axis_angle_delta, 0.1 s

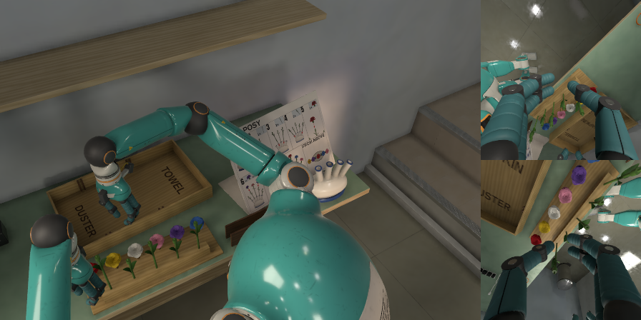R 483 16 266, -1 0 -100, -100 1 1, 20, tips 0 -19 146, 12 18 146, -12 18 147. L 439 244 271, 0 0 -100, 100 0 0, 20, tips 0 19 145, 12 -18 147, -12 -18 147. Base. Camera -71 560 1159, 26 -67 -70, -93 -36 -1

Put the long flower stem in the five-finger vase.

right position: 1.5 6.0 -0.6; rotation: 0.65 -0.76 0.06 0.5; gripper: 2.0; thumb: 0.0 0.0 0.0; index: 0.0 0.0 0.0; middle: 0.0 0.0 0.0
left position: 0.0 0.0 0.0; rotation: 0.86 -0.43 -0.28 0.1; thumb: 0.0 0.0 0.0; index: 0.0 0.0 0.0; middle: 0.0 0.0 0.0
base: 0.0 0.0 0.0
